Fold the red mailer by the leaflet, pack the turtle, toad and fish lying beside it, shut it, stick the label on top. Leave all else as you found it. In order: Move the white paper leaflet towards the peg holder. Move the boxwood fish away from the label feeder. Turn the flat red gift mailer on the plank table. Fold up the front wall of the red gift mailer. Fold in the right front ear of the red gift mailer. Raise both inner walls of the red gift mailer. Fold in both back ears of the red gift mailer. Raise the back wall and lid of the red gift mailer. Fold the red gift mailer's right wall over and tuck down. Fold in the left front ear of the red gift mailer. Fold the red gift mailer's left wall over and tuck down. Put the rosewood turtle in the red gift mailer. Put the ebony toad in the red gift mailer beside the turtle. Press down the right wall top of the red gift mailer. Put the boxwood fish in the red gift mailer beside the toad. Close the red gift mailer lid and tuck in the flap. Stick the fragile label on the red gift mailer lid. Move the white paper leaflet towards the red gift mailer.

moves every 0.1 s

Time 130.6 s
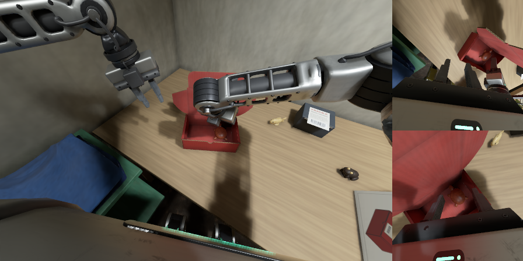C552 R527590335536582544587488452065e575525297 L469566328522597505594477527035e393518292 E510552

hold
hold
R514501494499503502510 L498500500
R529502489497506503500 L496500501
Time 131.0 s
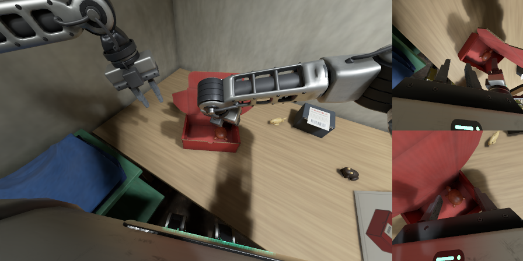C552 R531591333536584541585489449075e577525296 L468566328522597505594477527035e393518292 E510552

R541502485496507505500 L496500501
R547503482495508506500 L495500501
R550503481495510506500 L494500501
R550502481495510505500 L494500501
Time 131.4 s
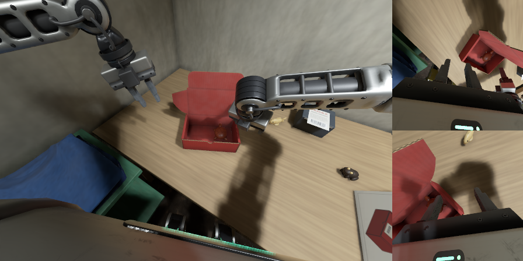C552 R551592326533589531579492439075e596525287 L466566329522597505594477527035e391518291 E510552

R550502481495510505500 L493500501
R550503480494510506500 L493500501
R550503481495510506500 L493500501
R549502481495509506500 L492500501
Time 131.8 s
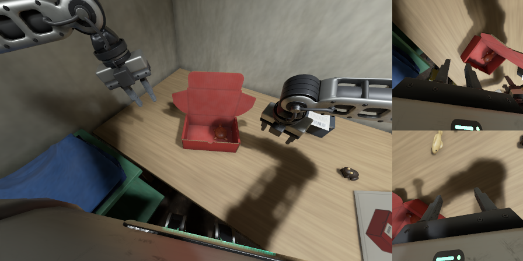C552 R573593318529594519570493429075e615525271 L463566329522597505594477527035e390519289 E510552

R549502481495509506500 L492500502
R549502481495510506500 L492500502
R550502481494510505500 L492500501
R550502481494510505500 L492500501
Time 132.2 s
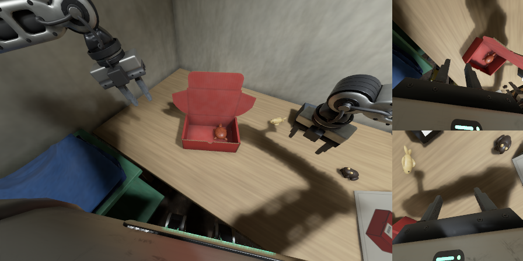C552 R595594310522597508559493420075e626526252 L459566330522597505594477527035e388519287 E510552

R549502481495510505500 L493500501
R549503481495509506500 L494500501
R549502481495509506500 L494500501
R549502481495510505500 L495500501
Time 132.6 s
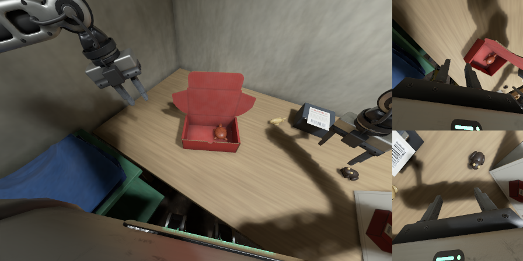C552 R617595302513599498548491413075e631527237 L456566330522597505594477527035e387520285 E510552

R548502482495510505500 L495500501
R547502483495509505500 L495500501
R540501485496507504500 L496500501
R530501488497506503500 L497500501
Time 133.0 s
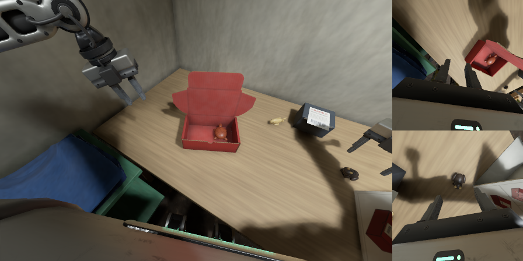C552 R636595295505599490537488408075e631528230 L455566331522597505594477527035e386520284 E510552

R516500494498504502500
L499500500
hold
hold
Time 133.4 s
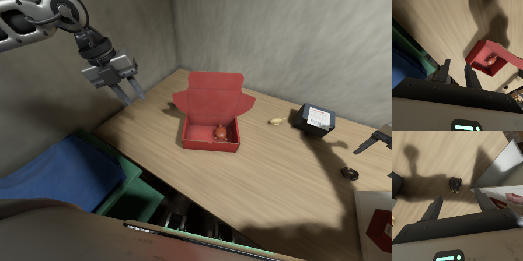C552 R638595294504599488535488407075e631528230 L454566331522597505594477527035e386520284 E510552

R500500500
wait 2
R500501499500496500500
R500505498500492500500
R501519497500492500500e500499501 Le501500500
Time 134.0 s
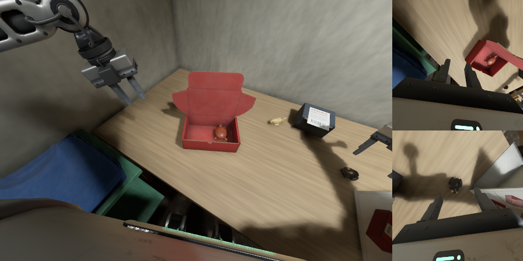C552 R638596294504599489539488409075e632528229 L454566331522597505594477527035e386520284 E510552

R501532497500495500500
R501534498
R501531498500499500500
R501525499
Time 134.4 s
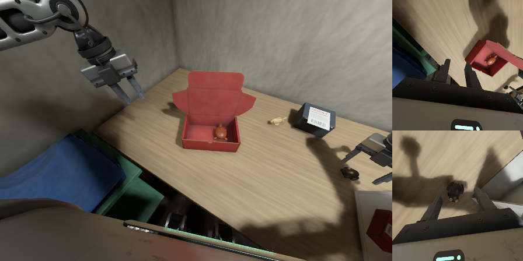C552 R639610293505599489545488412075e631529232 L454565331522597505594477527035e386520284 E510552

R500520500
R500511500
hold
hold
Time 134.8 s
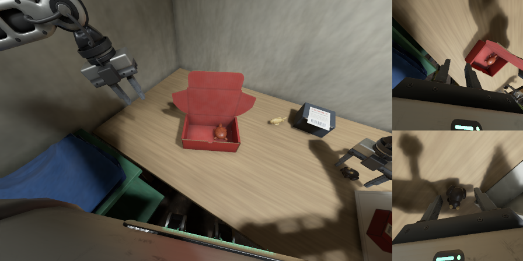C552 R639615292505599489545488412075e631530233 L454565331522597505594477527035e386520284 E510552

R500500500500500500460
R500500500500500500460
R500500500500500500460
R500500500500500500460
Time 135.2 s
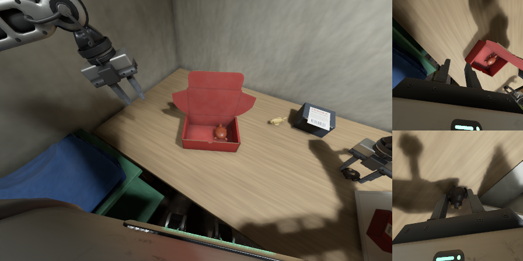C552 R639615292505599489545488412045e631530233 L454565331522597505594477527035e386520284 E510552

R500500500500500500490
R500500500500500500490
R500500500500500500490
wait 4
R500485500
R498470500
R488464504500499500500
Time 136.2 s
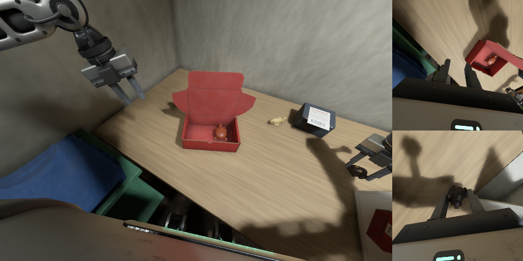C552 R638607293505599489545488412045e631529231 L454565331522597505594477527035e386520284 E510552

R476466507500497500500
R463477511500495500500
R454490513499495500500
R449496515499494500500
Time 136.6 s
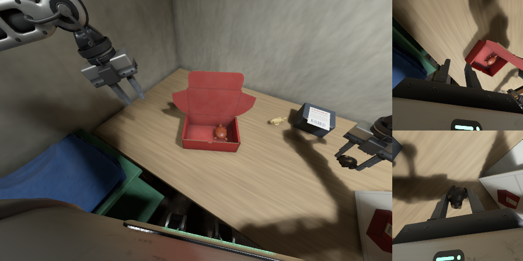C552 R621598297507599489551487415045e631528233 L454565331522597505594478527035e386520284 E510552

R449497515500494500500e497496526
R450496515500494501500e493495528
R450496515500494501500e492496531
R449496515500494500500e491497532
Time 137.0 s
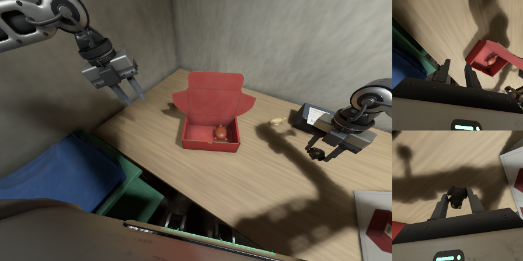C552 R598597304508599490559487420045e628526246 L454566331522597505594478527035e386520284 E510552

R449496514500495500500e487498536
R450496515500494501500e485498536
R450496515500494501500e481499538
R450496515500494500500e478498538
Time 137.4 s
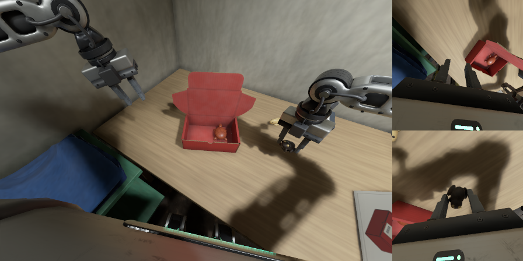C552 R576596310508599490566487426045e621526262 L454566331522597505594478527035e386520284 E510552

R450496515500494500500e474498538
R450496515501494501500e473498535
R450496514500494501500
R450496515500494500500
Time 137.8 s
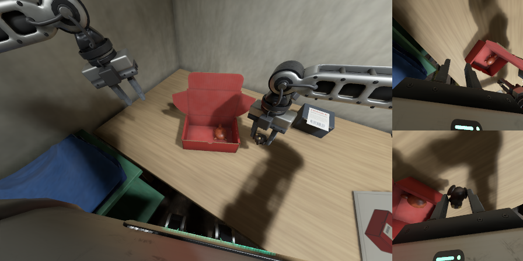C552 R554594316509599491572487432045e609525278 L454566331522597505594478527035e386520284 E510552

R450497515500495500500
R450495515501495500500
R450495514501494501500 L500500500
R449496514500494501500
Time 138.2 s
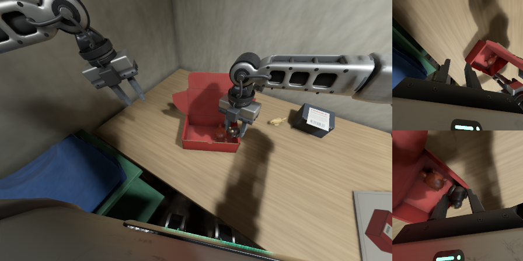C552 R532592322510599492578487438045e591526290 L454566331522597505594478527035e386520284 E510552

R451498515500494500500
R456507513500494500500
R464517510501496500500
R480525506501498500500
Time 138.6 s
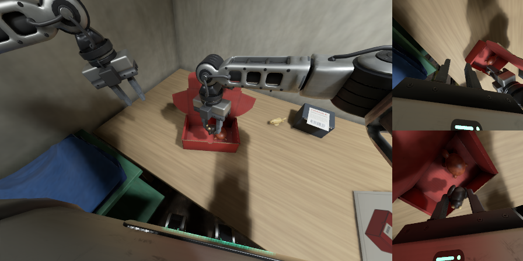C552 R514597327511599493582487444045e572529297 L454566331522597505594478527035e386520283 E510552

R494528503
R500529501
R501528500
R500527499
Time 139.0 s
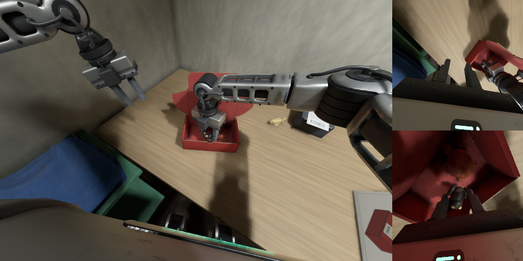C552 R514608327511599493582487444045e569536297 L454566331522597505594478527035e386520283 E510552

R500525500
R500515500
hold
hold
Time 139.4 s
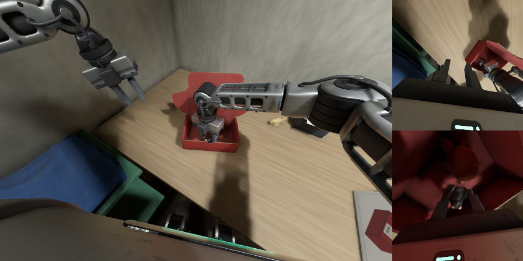C552 R514615327510599493582487444045e568539297 L454566331522597505594477527035e386520284 E510552

R501500500500500500514
hold
hold
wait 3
R500498500
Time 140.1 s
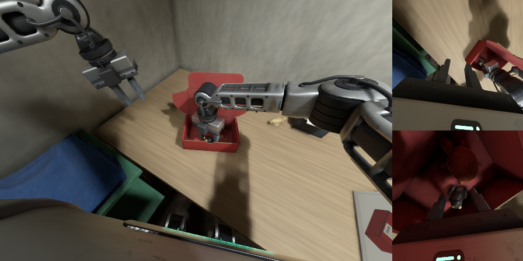C552 R514615327510599493582487444059e568539297 L454566331522597505594477527035e386520283 E510552

R500490500
R500479500
R499469501
R499462500
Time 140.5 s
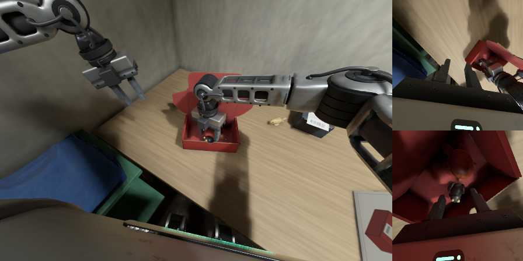C552 R514606327510599493582487444059e570535297 L454566331522597505594477527035e386520284 E510552

R500461500e504475501
R500464500
R500478500
hold
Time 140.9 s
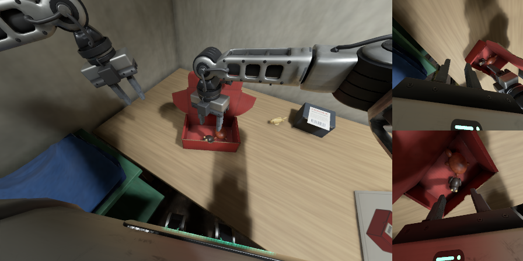C552 R514592327510599493582488444059e571525297 L454565331522597505594477527035e386520284 E510552

hold
hold
hold
hold
R506501502504497500470
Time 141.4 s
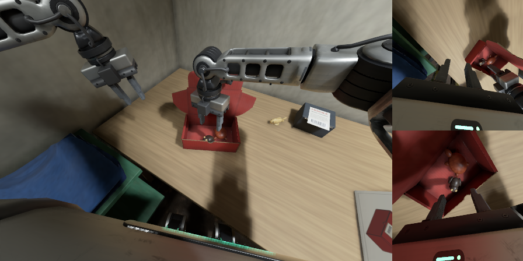C552 R514591327510599493582487444059e571525297 L454565331522597505594477527035e386520284 E510552

R512501504508493499500
R517501505511491498500
R520501506512490498500
R521501507513489498500
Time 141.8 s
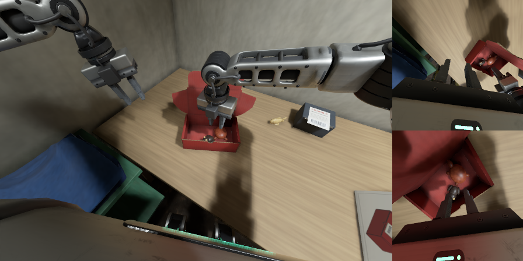C552 R521592329512599509588493454029e578523295 L454565331522597505594477527035e386520284 E510552

R521501507514488498500
R520500507514488497500
R520500506514489497500
R520500506513489498500
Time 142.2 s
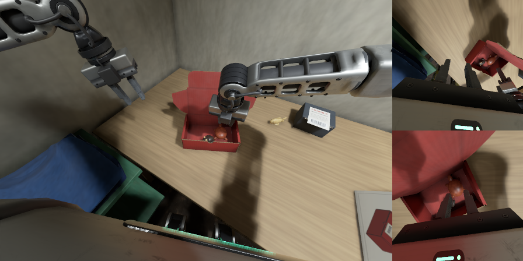C552 R529592332512594532595498469029e588521292 L454565331522597505594477527035e386520284 E510552

R520500506513489498500
R520500507514489498500
R519501507514489498500
R517510508513491498500
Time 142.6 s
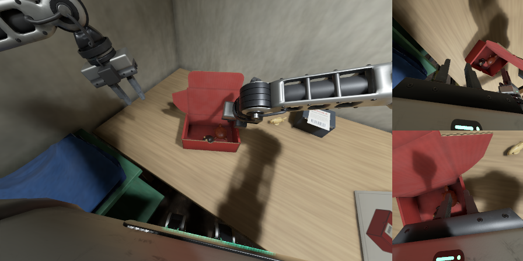C552 R538592335507585553599501486029e599521286 L454565331522597505594477527035e386520284 E510552

R513520509512493498500
R507528508509496498500
R503532507506499499500
R500531505504500499500
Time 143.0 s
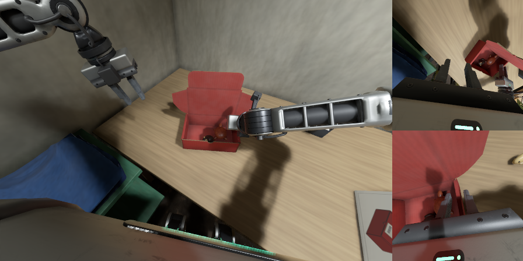C552 R542603339505577564600500492029e601529285 L454565331522597505594477527035e386520284 E510552

R500526504503500500500
R500515502502500500500
hold
hold
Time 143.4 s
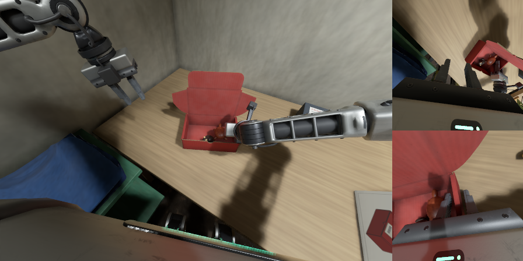C552 R542611340505574567600500492029e599535285 L454565331522597505594477527035e386520284 E510552

hold
R501500500500500500471
hold
R500501500
R500502500
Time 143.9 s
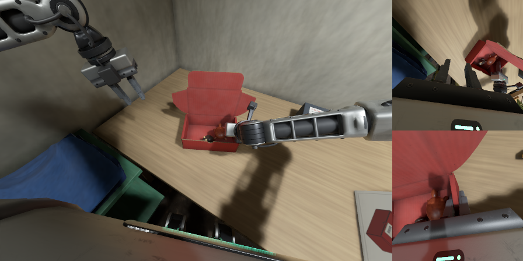C552 R542611340505574567600500492009e599535285 L454565331522597505594477527035e386520284 E510552

R500506500
R500510500
R500515500
R500518500
